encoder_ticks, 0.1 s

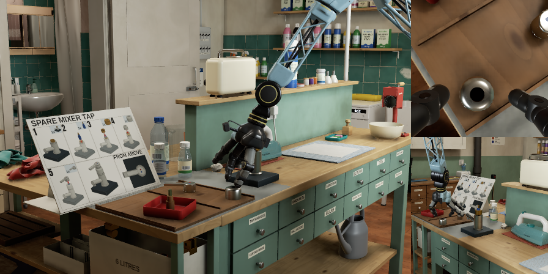R joints -32 42 9 106 3 11 67, 628 491 77, 23 31 -92, 85 -53 3, 70, tips 0 -48 176, 30 124 157, 0 45 178, -30 122 159. Torso joints 570. Camera -391 1740 482, 66 -73 -17, -74 -67 0
1684,2522,2147,3252,2077,2175,2805,70,0,-48,176,30,124,157,0,45,178,-30,122,159,570

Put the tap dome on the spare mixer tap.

1683,2542,2146,3251,2078,2156,2803,47,0,-36,174,30,119,161,0,27,174,-30,121,159,570
